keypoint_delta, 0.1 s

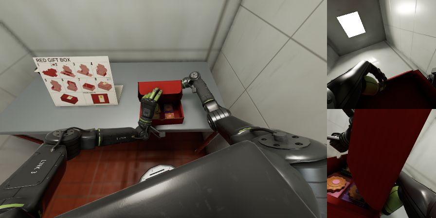R 16 559 474, -42 89 -20, -91 -42 2, 73, tips 15 3 125, 23 91 125, 7 90 125, -10 40 66, -21 39 59. L -23 408 383, 37 -7 93, 0 100 7, 1, tips 15 -42 124, 25 -56 127, 7 -61 126, -10 -43 56, -22 -42 51. Base. Head -19 55. Camera 1403, 0 82 57, 100 0 0

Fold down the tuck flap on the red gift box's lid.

R500500500504502500496498500t500500500i500500500m500499500r500500500l499500499 L503508469500498500500507501t504485494i497510496m499514495r500500500l500500500 B500500500
